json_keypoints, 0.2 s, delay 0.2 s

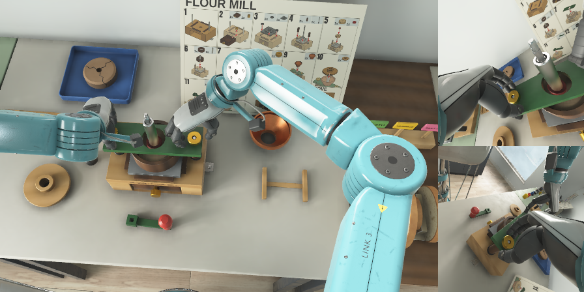R 479 -61 168, 0 -1 -100, -27 96 -1, 42, tips 15 19 125, 23 76 125, 6 75 125. L 478 120 169, 0 -1 -100, -96 -28 0, 42, tips 15 -18 124, 23 -75 125, 7 -75 125. Base. Camera 119 -123 918, 42 1 -91, 6 -100 2
{"right": {"points": [479.1, -60.0, 287.9, 487.1, -90.8, 168.1, 470.5, -31.4, 167.7], "thumb": [15.3, 18.7, 124.6], "index": [23.3, 75.5, 125.2], "middle": [6.1, 75.1, 125.1]}, "left": {"points": [477.8, 121.4, 288.6, 448.1, 111.5, 168.6, 507.9, 128.9, 168.5], "thumb": [15.4, -17.9, 124.4], "index": [23.4, -75.5, 125.2], "middle": [6.8, -75.0, 125.2]}, "base": [0.0, 0.0, 0.000]}

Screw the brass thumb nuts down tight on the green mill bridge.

{"right": {"points": [478.7, -59.3, 288.8, 498.1, -71.9, 168.8, 458.3, -47.8, 168.8], "thumb": [15.3, 24.7, 124.6], "index": [23.3, 64.9, 125.2], "middle": [6.1, 67.5, 125.2]}, "left": {"points": [477.7, 119.5, 288.3, 465.4, 99.5, 168.3, 489.9, 139.7, 168.3], "thumb": [15.4, -26.7, 123.4], "index": [23.4, -71.9, 125.2], "middle": [6.8, -70.4, 124.2]}}
